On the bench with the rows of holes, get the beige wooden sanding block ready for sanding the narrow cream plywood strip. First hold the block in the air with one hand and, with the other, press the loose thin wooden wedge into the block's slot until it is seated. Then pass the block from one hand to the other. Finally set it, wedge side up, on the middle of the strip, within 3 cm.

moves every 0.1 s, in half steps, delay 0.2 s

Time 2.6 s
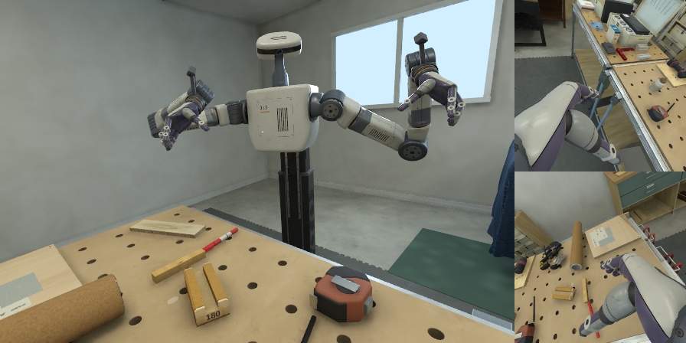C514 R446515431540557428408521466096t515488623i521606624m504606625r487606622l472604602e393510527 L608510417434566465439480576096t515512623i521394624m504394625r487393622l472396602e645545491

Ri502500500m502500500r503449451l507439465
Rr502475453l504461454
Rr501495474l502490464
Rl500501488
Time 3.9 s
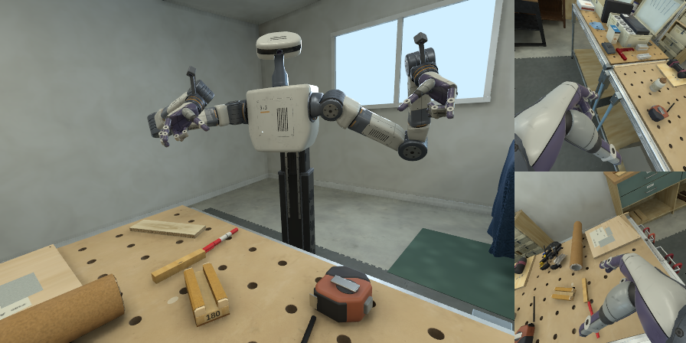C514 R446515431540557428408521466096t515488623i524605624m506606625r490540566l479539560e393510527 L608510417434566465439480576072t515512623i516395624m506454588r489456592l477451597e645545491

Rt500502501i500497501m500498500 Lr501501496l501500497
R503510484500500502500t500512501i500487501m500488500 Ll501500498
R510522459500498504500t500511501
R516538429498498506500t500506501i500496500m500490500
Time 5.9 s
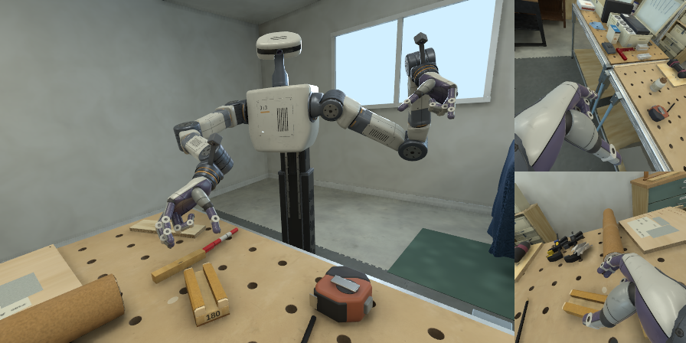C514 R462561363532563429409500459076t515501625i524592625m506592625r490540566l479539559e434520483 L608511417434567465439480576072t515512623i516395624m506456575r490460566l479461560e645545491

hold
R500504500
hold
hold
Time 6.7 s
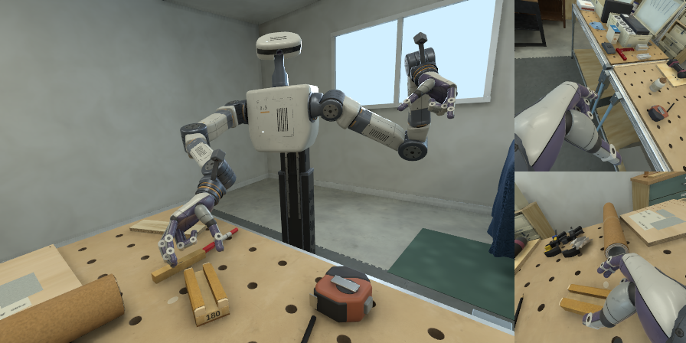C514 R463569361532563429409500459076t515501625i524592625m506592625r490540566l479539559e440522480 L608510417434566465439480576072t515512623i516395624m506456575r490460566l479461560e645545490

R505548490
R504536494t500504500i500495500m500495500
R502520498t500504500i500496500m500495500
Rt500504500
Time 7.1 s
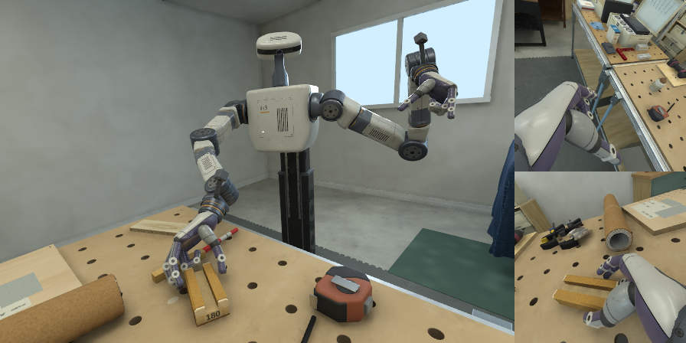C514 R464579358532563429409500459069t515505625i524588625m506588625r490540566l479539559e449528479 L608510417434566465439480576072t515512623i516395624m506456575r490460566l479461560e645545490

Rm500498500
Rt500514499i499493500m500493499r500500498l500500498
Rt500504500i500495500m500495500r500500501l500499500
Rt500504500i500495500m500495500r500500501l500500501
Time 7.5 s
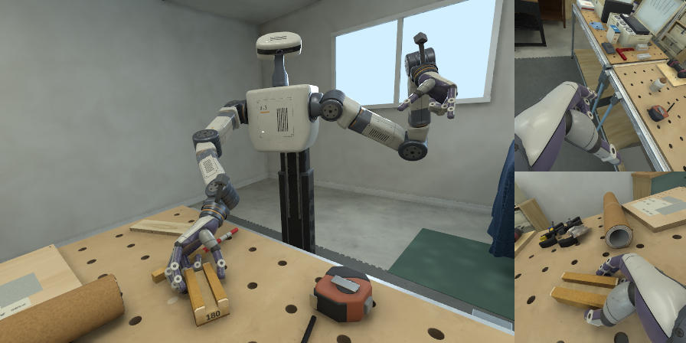C514 R464581358532563429409500459061t515509625i524585625m506584625r490540566l479539559e451529478 L608510417434566465439480576072t515512623i516395624m506456575r490460566l479461560e645545490

Rt500509499i500496499m500496499r500500501l500500501
Rt502527495i499488499m500489498r500500497l500501498
Rt503542488i498481497m499482495l501500497
Rt504542487i498480497m499480495r500500497l501501497
Rt504543486i498477495m499477493r500500497l501501498
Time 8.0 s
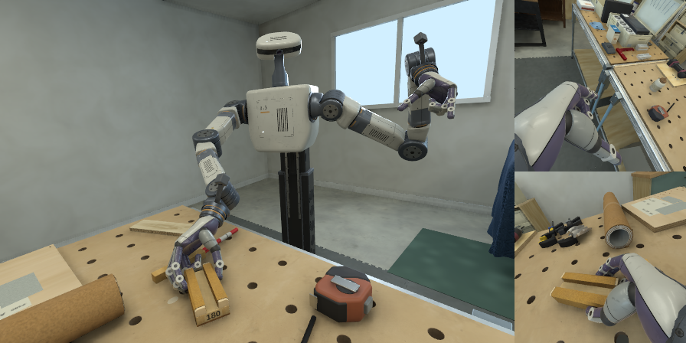C514 R464581358532563429409500460052t515514624i524581625m506581625r490540566l478539559e451529478 L608510417434566465439480576072t515512623i516395624m506456575r490460566l479461560e645545490

Rr500500497l501500498
Rr500500497l500500498
Rm500478494r500500497l500500498
hold
R500486500r500501497l500501498
R500460500
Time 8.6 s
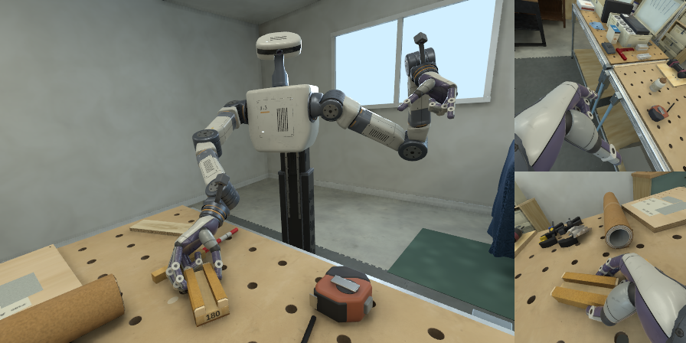C514 R464581358532563429409500459050t515515624i523580625m506580625r490540560l479540554e451529478 L608510417434566465439480576072t515512623i516395624m506456575r490460566l479461560e645545490

R498428502
R494402506r499501499l500501498
R479396523500498500500
R459410548500494500500
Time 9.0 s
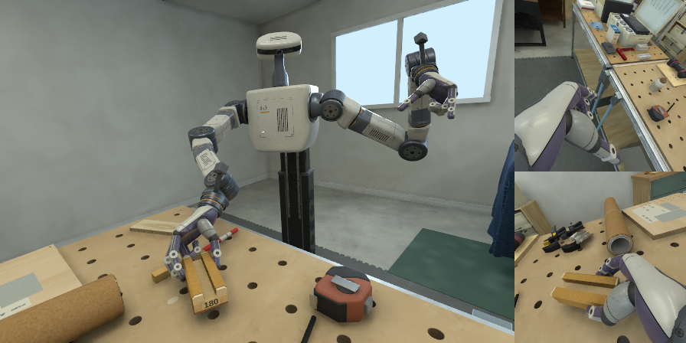C514 R464572358531563429408500460050t515515624i523580625m507580625r490541557l479541552e447526478 L608510417434566465439480576072t515512623i516395624m506456575r490460566l479461560e645545490

R436438572500492500500r500502499
R425464586500490500500
R419476593500490498500
R419484595500490498500
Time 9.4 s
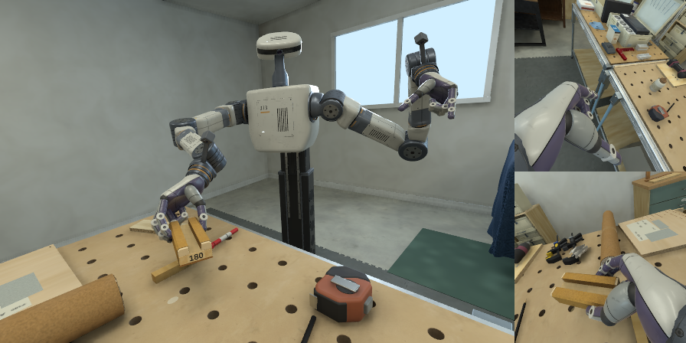C514 R456557367533563430410500457050t515515624i523580625m507580625r490542556l478542551e430517484 L608510417434566465439480576072t515512623i516395624m506456575r490460566l479461560e645545490

R419482595500490500500
R419484595500490500500
R419484595500490500500
R417484595500490500500e432478608
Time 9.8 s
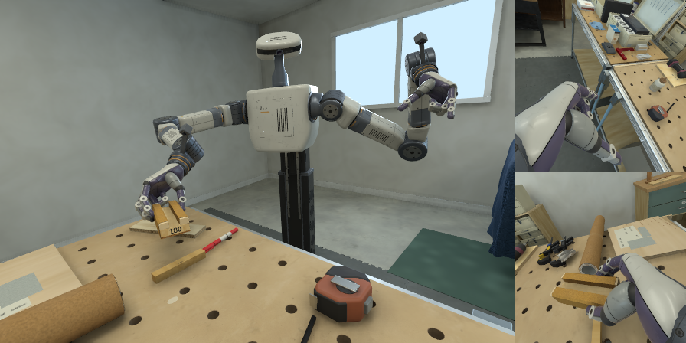C514 R441553385538563432413500451050t515515624i523580625m507580625r490543556l478542551e409514501 L608510417434566465439480576072t515512623i516395624m506456575r490460566l479461560e645545490

R419484595500490500500e442472607
R419482595500490500500
R421484592500490500500
R421482592500492500500
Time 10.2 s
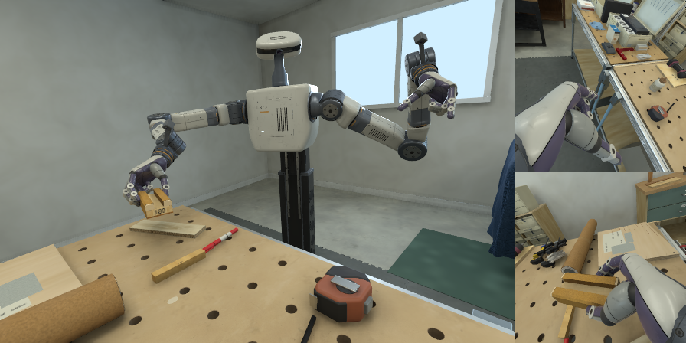C514 R425550404542563434416500446050t515515624i523580625m507580625r490543556l478542551e395509521 L608510417434566465439480576072t515512623i516395624m506456575r490460566l479461560e645545491

R427484586500492498500
R434486578502492498500
R445488563500494500500
R457490550500494500500e495478556 Le500498500
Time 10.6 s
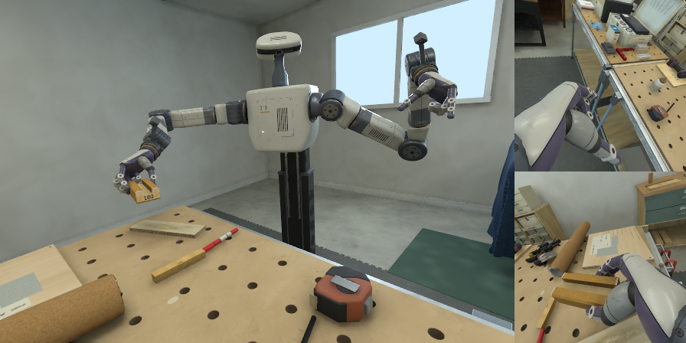C514 R411547421545563437419500442050t515515624i523580625m507580625r490543556l478542551e388506543 L608510417434566465439480576072t515512623i516395624m506456575r490460566l479461560e645545490

R472494534
hold
hold
hold
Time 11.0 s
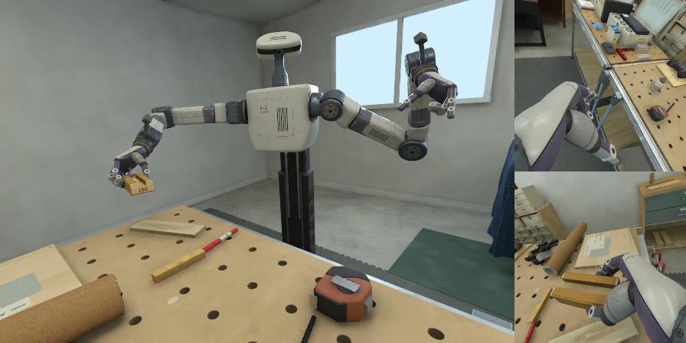C514 R403545430548563438421500439050t515515624i523580625m507580625r490543556l478542551e387502555 L608510417434566465439480576072t515512623i516395624m506456575r490460566l479461560e645545491

Rt505543486
hold
hold
L500500498
L498500494
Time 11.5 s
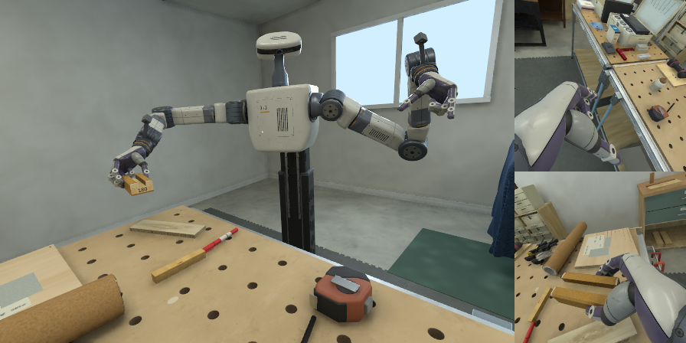C514 R403545430548563438421500439050t515515625i523580625m507580625r490543556l478542551e387502555 L608510417434566465439480576072t515512623i516395624m506456575r490460566l479461560e645545491

L497500490498502498500
L495500488496504498500e493504488
L493500484496506496500e491508482
L491500480496506496500e491506478
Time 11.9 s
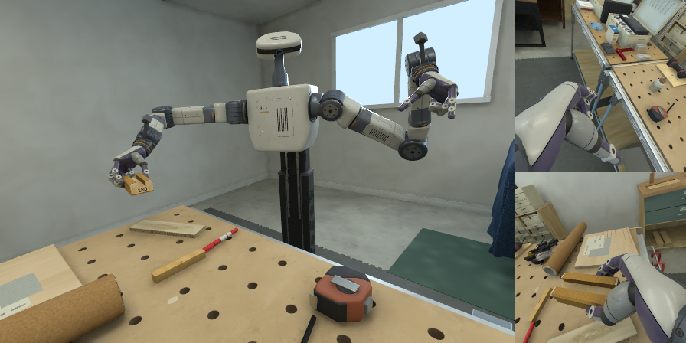C514 R403545430548563438421500439050t515515625i523580625m507580625r490543556l478542551e387502555 L607510416434567465439481577072t515512623i516395624m506456575r490460566l479461560e645545490

L491500474494506494500e493502478
L488500473494508494500e491504476
L486498469492508492500e488504473
L482496465492510492500e488502471
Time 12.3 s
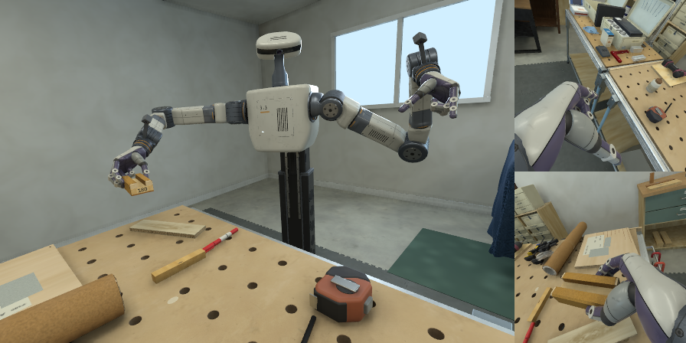C514 R403545430548563438421500439050t515515625i523580625m507580625r490543556l478542551e387502555 L606510412435567465442485580072t515512623i516395624m506456575r490460566l479461560e644546487

L482496461489510491500e486502467
L480496459489510489500e486500465
L478494455487512485500e486500463
L475492453487512485500e484496459
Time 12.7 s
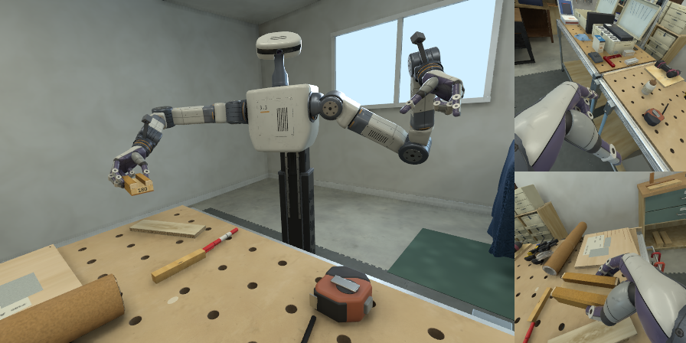C514 R403545430548563438421500439050t515515625i523580625m507580625r490543556l478542551e387502555 L602510405436569466447493584072t515512623i516395624m506456575r490460566l479461560e642547481

L471490450487512483500e484494457
L469488448485512481500e481492455
L467486446483512477500e481490455
L467484446483512475500e479488453
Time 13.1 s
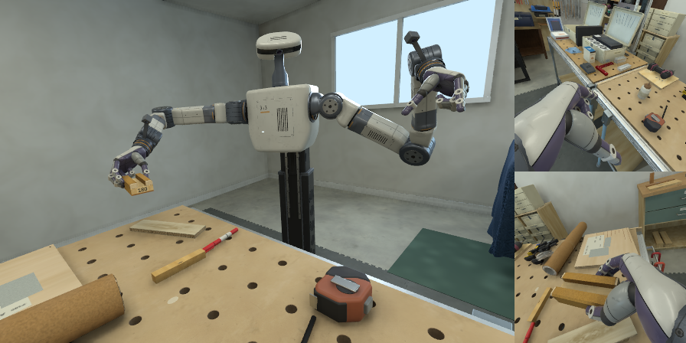C514 R403545430547563438421500439050t515515625i523580625m507580625r490543556l478542551e387502555 L598509397440572465453504588072t515512623i516395624m506456575r490460566l479461560e639546473

L465480446480512473500e479484453
L465478446480512469500e479482453
L465474444478512467500e479478453
L465470444478512463500e479474453
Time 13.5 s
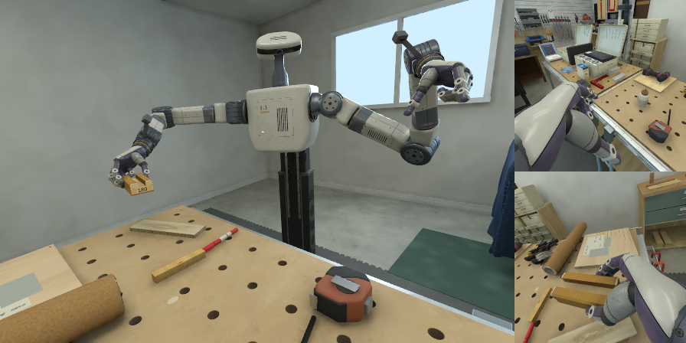C514 R403545430547563438421500439050t515515625i523580625m507580625r490543556l478542551e387502555 L592506386450578462462520590072t515512623i516395624m506456575r490460566l479461560e635543464

L467468444478510461500e481470455
L465470444478508459500e482470459
L451508447484508461500e478486467
L413596455498510466500
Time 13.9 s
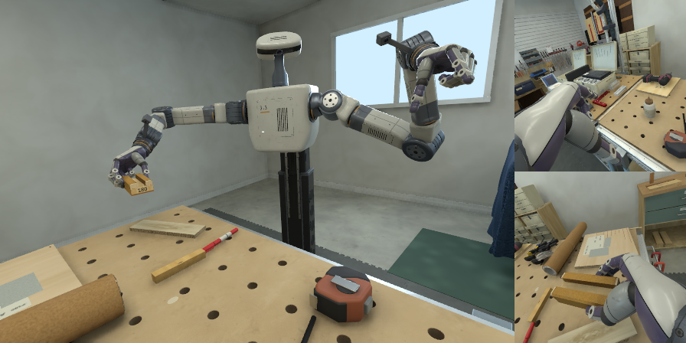C514 R403545430547563438421500439050t515515625i523580625m507580625r490543556l478542551e387502555 L586501375466582454477540589072t515512623i516394624m506456575r490460566l479461560e632538455

L372690475513514475500
L345696486505520484500e447584511
L338596477471526488500e438566495
L348462462433530488500e434532472
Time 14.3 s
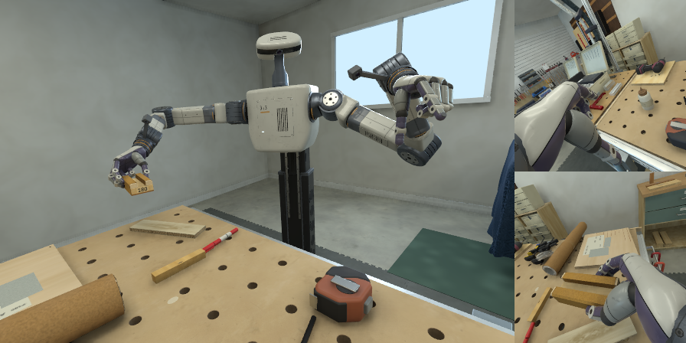C514 R403545430547563438421500439050t515515625i523580625m507580625r490543556l478542551e387502555 L568521366483588455495545589072t515512623i516394624m506456575r490460566l479461560e626541451

L364386465411530477500e438508459
L385382482410524457500e454492460
L406408501412516437500e470482470
R500498500 L423430514416506423500e485478475
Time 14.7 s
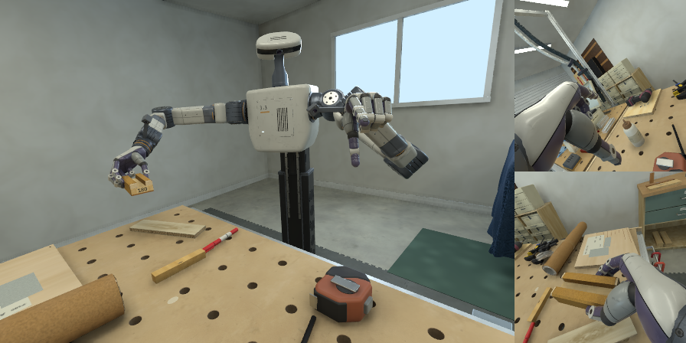C514 R403545430548563438421500439050t515515625i523580625m507580625r490543556l478542551e387502555 L540516359482565426519576563072t515512623i516394624m506456575r490460566l479461560e614549447

L423442528413502417500e491476478
L418450543413500417500e493474478
L411458557411502417500e493472480
L406470569411500417500e495474482
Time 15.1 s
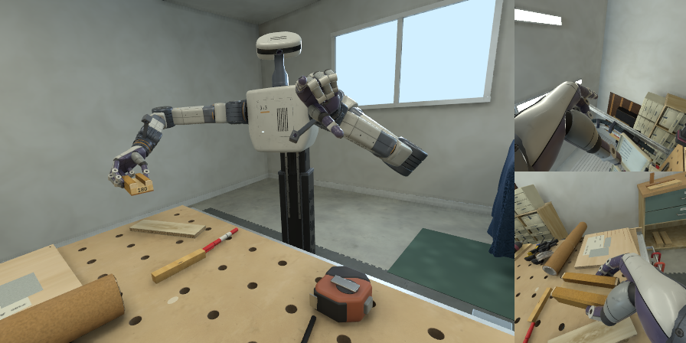C514 R403545430548563438421500439050t515515625i523580625m507580625r490543556l478542551e387502555 L524501362501520402562577516072t515512623i516394624m506456575r490460566l479461560e609545442

L404484579409500417500e497472482
L403500589407502419500e497470482
L405518595406502421500e499472484
L409536601406504423500e497474486
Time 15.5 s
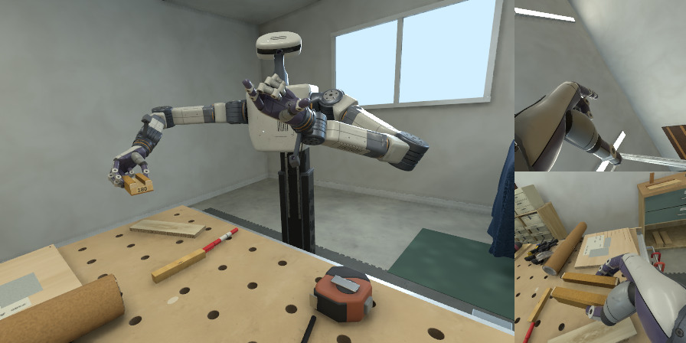C514 R403545430548563438421500439050t515515625i523580625m507580625r490543556l478542551e387501555 L508495374498468405592538486072t515512623i516394624m506456575r490460566l479461560e608540438

L409548599404506425500e491476484
L408530571418510434500e473488483
L413494527445512453500e449506481
L427460490472514469500e435518484
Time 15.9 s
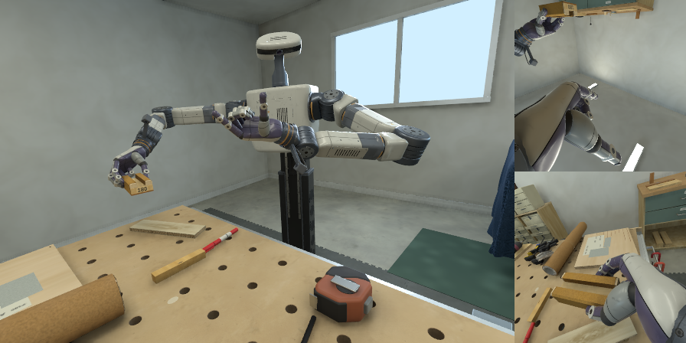C514 R403545430548563438421500439050t515515625i523580625m507580625r490543556l478542551e387502555 L486500397463424447593468481072t515512623i516394624m506456575r490460566l479461560e607535435

L441450477487516477500e431522486
L443462487489518475500e431516488
L423498520482522463500e427500484
L393548562467528446500e423476476
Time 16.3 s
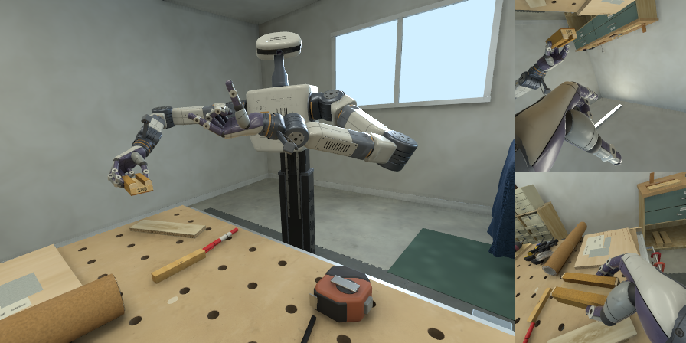C514 R403545430548563438421500439050t515515625i523580625m507580625r490543556l478542551e387502555 L471494397442426467582445482072t515512623i516394624m506456575r490460566l479461560e596538432

L377594591454532428500e420456470
L385620592446530421500
L412628575444526421500
L441624553442520421500
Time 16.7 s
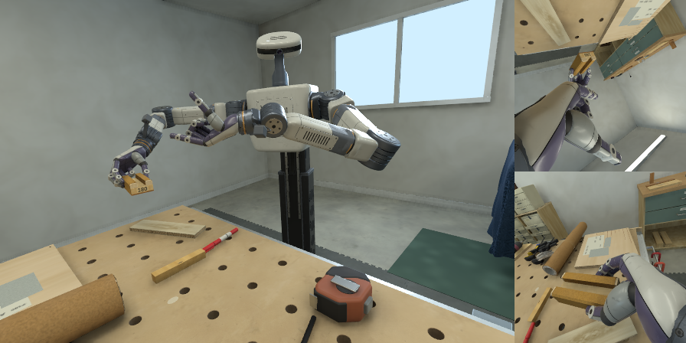C514 R403545430548563438421500439050t515515625i523580625m507580625r490543556l478542551e387501555 L453502407418443490558420483072t515512623i516394624m506456575r490460566l479461560e581535428

L466616530442516423500
L484602507442512427500
L501590488442508429500
L514572471442502433500
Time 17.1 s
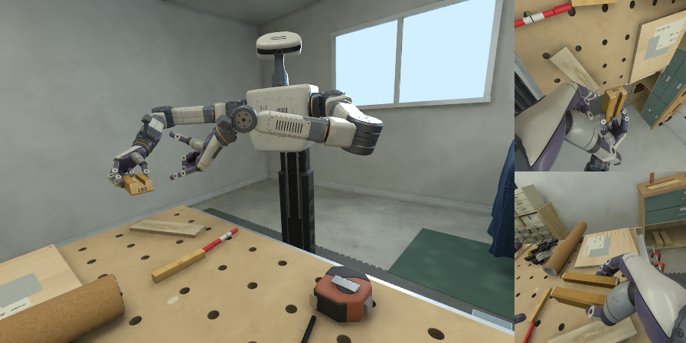C514 R403545430548563438421500439050t515515625i523580625m507580625r490543556l478542551e387501555 L439528420402493517509401514072t515512623i516394624m506456575r490460566l479461560e568523424

L524552459445498439500
L529534448447496443500
L535518442449494447500
L537502440451490453500e464440508
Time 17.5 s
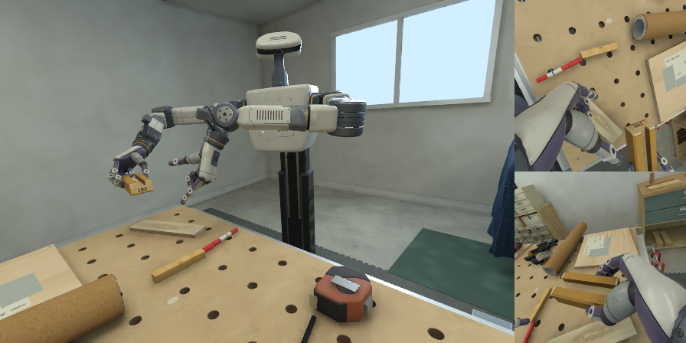C514 R403545430548563438421500439050t515515625i523580625m507580625r490543556l478542551e387502555 L442546414412547510465423553072t515512623i516394624m506456575r490460566l479461560e558511423

L537490440454488458500e464442510
L535480444456488462500
L533474450460490466500
L532468454464490472500
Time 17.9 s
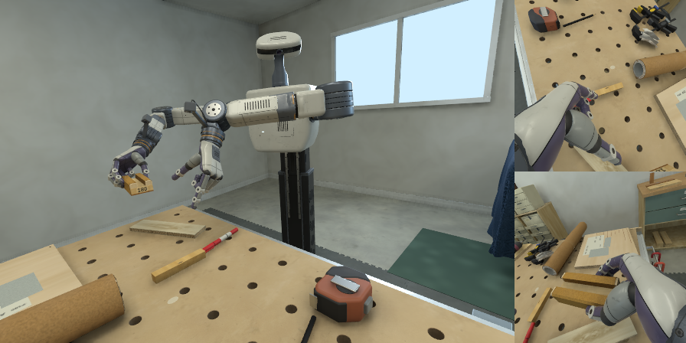C514 R403545430548563438421500439050t515515625i523580625m507580625r490543556l478542551e387502555 L449548402429569490445453569072t515512623i516394624m506456575r490460566l479461560e550500424

L528468460469490476500
L524468467473490481500
Rt505543485i499478496m498478493 L519472475477490483500
L515476481483492487500
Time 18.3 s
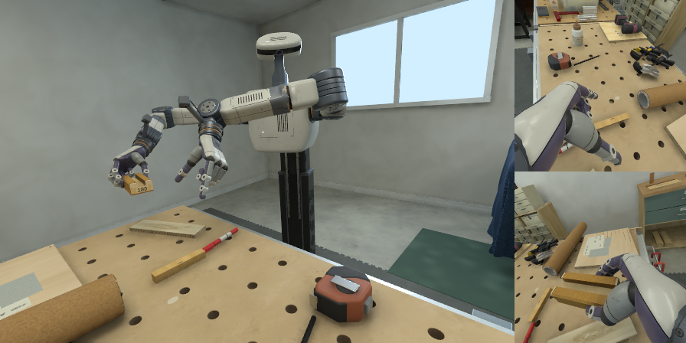C514 R403545430548563438421500439050t515515625i523580625m507580625r490543556l478542551e387502555 L456542391446577465433486573072t515512623i516394624m506456575r490460566l479461560e546492426

L511484487487494491500
L508488492
hold
hold
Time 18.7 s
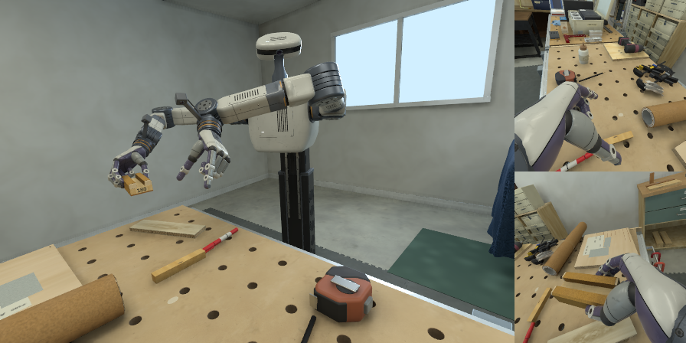C514 R403545430548563438421500439050t516515624i524580625m505580625r490543556l478542551e387502555 L459538388454577455429498570072t515512623i516394624m506456575r490460566l479461560e544489427

hold
L496526496t500496501i500504501
L489556491t500488501i500511501
L485590485t500489501i500512501
Rt503543485 L481606481498500500500t500487500i500514500
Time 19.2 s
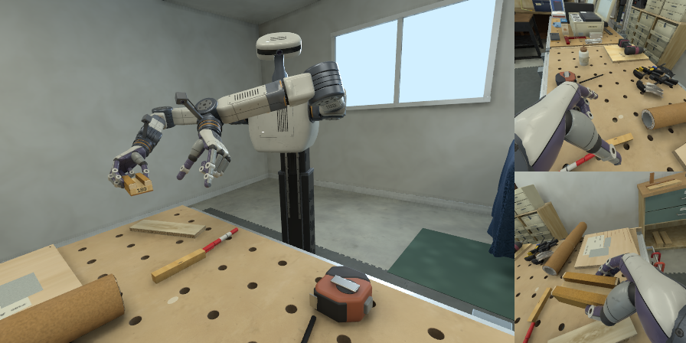C514 R403545430548563438421500439050t516515624i524580625m505580625r490543556l478542551e387502555 L459538387454576454428500570070t515511623i516396624m506456575r490460566l479461560e543489427

L483606481t500488500i500513500
L483594485t500487500i500513500
L489572489t500486500i500513500
L492556492t500489500i500505500
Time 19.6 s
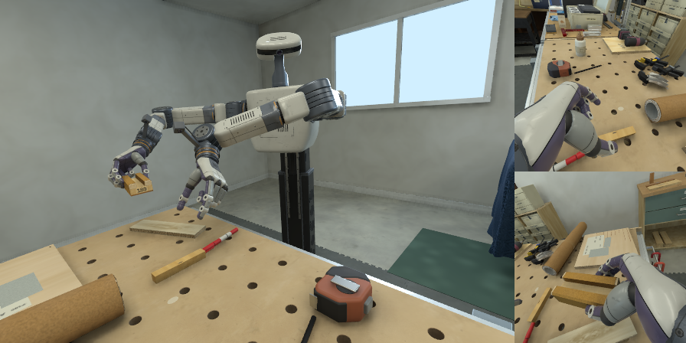C514 R403545430547563438421500439050t516515624i524580625m505580625r490543556l478542551e387502555 L456557384455576453428500570046t515496624i516413625m506456575r490460566l479461560e538500428

L496530494t500497500i500505500
Rt502543486m500478494 Lt500498500
Li500503500
Lt501484497i501515497m500500498r500499498l500500498
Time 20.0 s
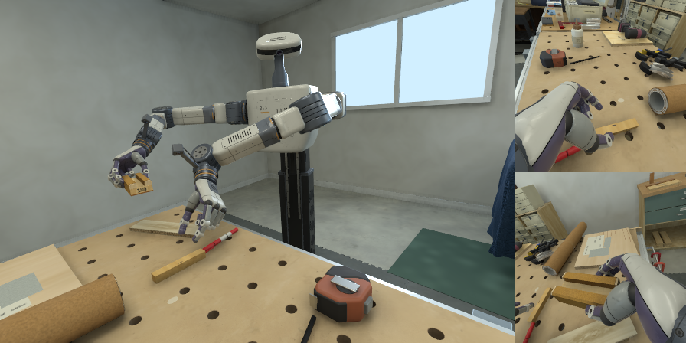C514 R403545430548563438421500439050t516515624i524580625m505580625r490543556l478542551e387502555 L454568382455576453428500570028t515482624i516423625m506456575r490460566l479461560e535507430

Lt500494499i500506499m500500499r500500499l500500499
L498510498t500501500i499497500r500500501l501500500
L494530494i499491502m500500501r500500501
L489548491l500500501
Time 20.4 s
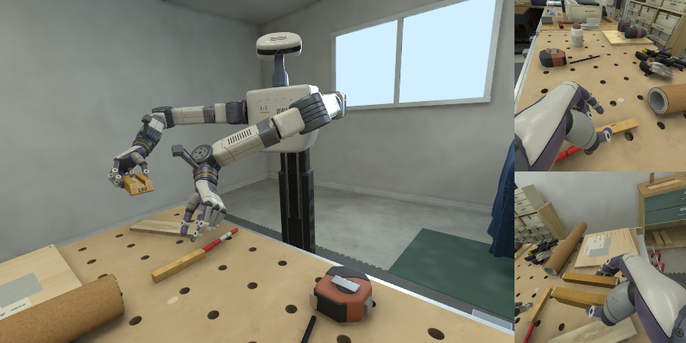C514 R403545430548563438421500439050t515515624i524580625m505580625r490543556l478542551e387502555 L454568382454576453428500570016t516475623i516433624m506456574r490460565l478461559e535507430

L487556487
L489552491t500495500i500505500
L494544494
L498528498i500506500
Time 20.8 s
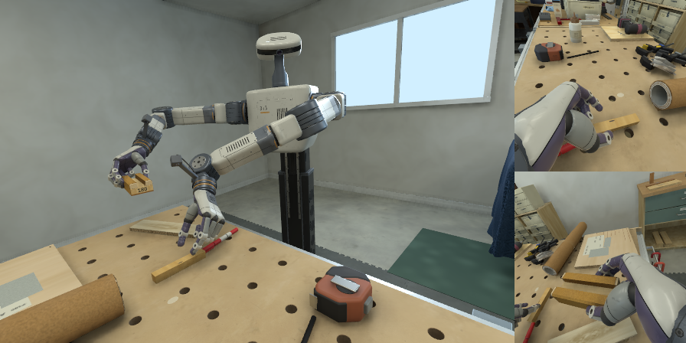C514 R403545430547563438421500439050t515515624i524580625m505580625r490543556l478542551e387502555 L453574380455576453428500570024t515480624i515425626m506456574r490460566l479461559e532512432

Lt500497500i500505500
L500502498t500501500i500501500
Lt500495499i500506498m500500499r500500499l501500499
Lt501486497i502514496m500500497r500500497l501500497
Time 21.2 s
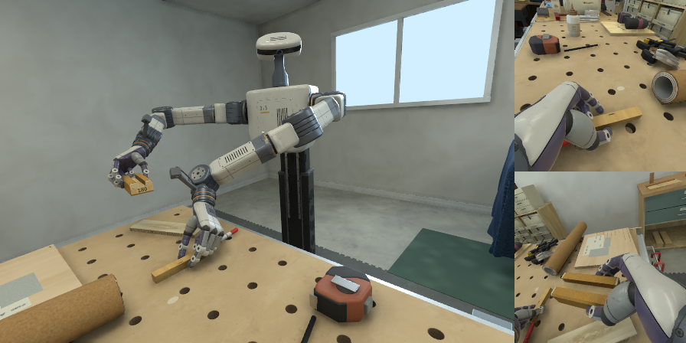C514 R403545430548563438421500439050t515515624i524580625m505580625r490543556l478542551e387502555 L452582379455576453428500570016t515475624i516432626m506456574r490460566l478461560e530516434

Lt502478494i503522493
Lt502479493i503520493m500500497r500500497l500500497
Lt501486496i501513496m500500497r500500497l500500498
Lm500500497l501500498
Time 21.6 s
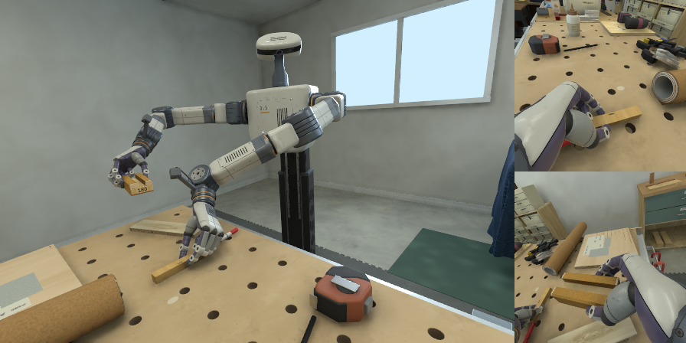C514 R403545430548563438421500439050t515515624i524580625m505580625r490543556l478542551e387502555 L451582379455576453428500570007t516469623i516438624m506456572r490460564l479461558e530516434

Lm500500497r500500497l501499498
Lt501483495i502515495m500500497l500499498
Li503516495m500500497r499500497l500500498
Li503517494m500500497r499499498l500500498
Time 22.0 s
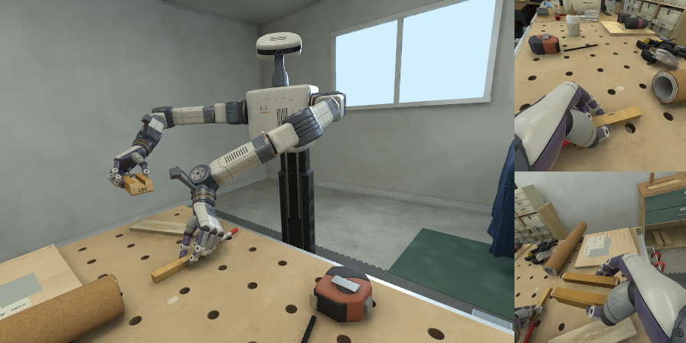C514 R403545430548563438421500439050t515515624i524580625m505580625r490543556l478542551e387502555 L451582379455576453428500570006t515469623i516439624m506456568r491460560l479460555e530516434

L500486500t502482494m500500497l500499498
L500462500i503518493m500499498r500499499
L500430504500504500500t502481494r500499499
L503406514500512500500t502481493i503519492m500499499r500499499l500499499
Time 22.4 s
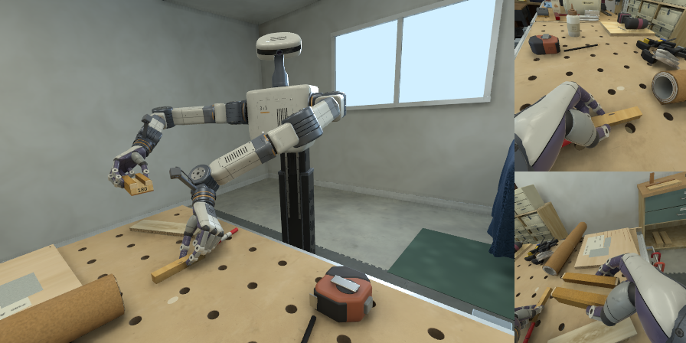C514 R403545430548563438421500439050t515515624i524580625m505580625r490543556l478542551e387502555 L451582379455576453428500570006t515468624i516439625m506456564r490459558l479460552e530516434

R502500506500496500500 L505396526500522500500t502480493
R503498516500490500500 L508408540500534500500t503479492i503521491r500499499
R504498528500482500500 L509428546500540500500t503478492r500499499
R506494536500474500500 L507444548500540500500
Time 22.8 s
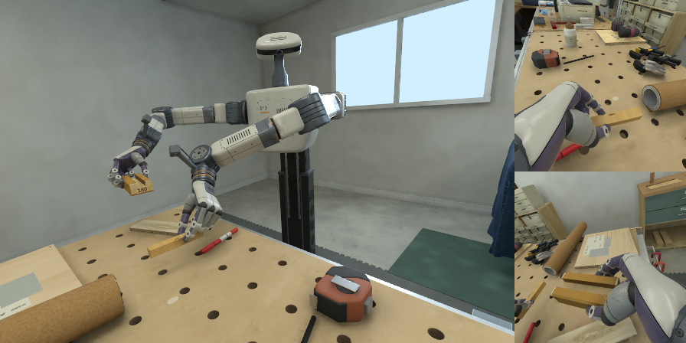C514 R403545430548563439421500438050t515515624i524580625m505580625r490543556l478542551e387502556 L452566382451576456434500575006t515468624i516439624m506455563r490458556l478458551e536505430

R504496542500470500500 L505452546500538500500i500522491
R504494542498470500500 L504458544500536500500
R506496540498472498500 L506460542500536500500
R518496537498470498500e502534532 L506458544500538500500e534482492
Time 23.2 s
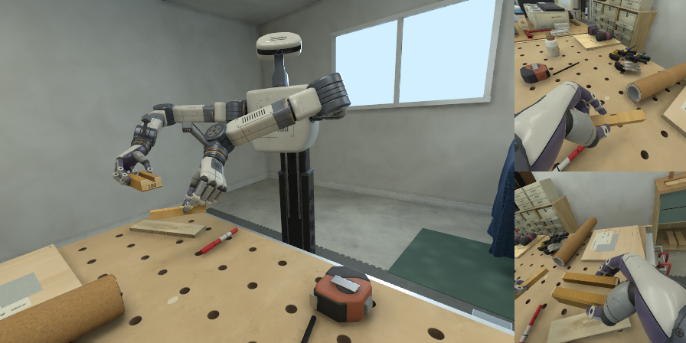C514 R404545437557563447431500427050t515515624i524580625m505580625r490543556l478542551e388498561 L453553391442576470455501589006t514468624i519439625m506455563r490457556l478458551e548495425

R532496534498466498500 L507454546500540500500e554468493
R555498517498470500500 L507452550502542500500
R578500494498478500500 L507452550502544500500
R591504473498486500500 L505450550502544500500
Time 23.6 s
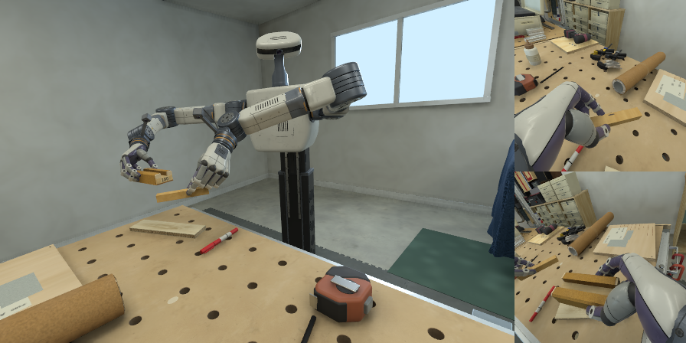C514 R408544444567562458447500415050t515515624i524580625m505580625r490543556l478542551e388502567 L453545400436576485478501598006t515468624i516439625m506455562r490457556l478458551e558490423

R590508461 L507452548500542500500
R578506462e499472442 L505452548500542500500e528484502
R566504466 L503452550500542500500e538472506
R551502475 L499456552500542500500
